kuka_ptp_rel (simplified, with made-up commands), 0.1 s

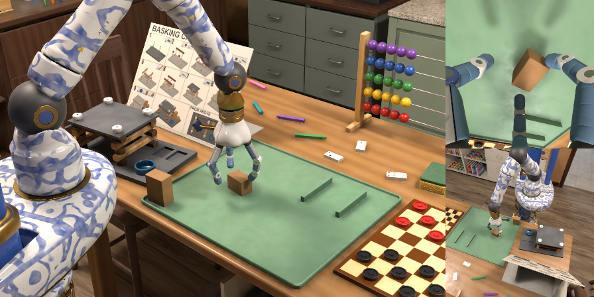R joints 34 39 -8 113 10 29 -20, 385 -275 64, 0 0 -100, 88 -47 -1, 76, tips 0 -46 146, 40 23 147, -40 23 147. Torso joints 531. Base. Camera -786 -801 840, 79 37 -48, 41 -91 -4

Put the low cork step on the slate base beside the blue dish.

PTP_REL {A1 0.18, A2 0.84, A3 0.21, A4 -0.10, A5 0.13, A6 -0.74, A7 -0.13}
GRIP(75.8)
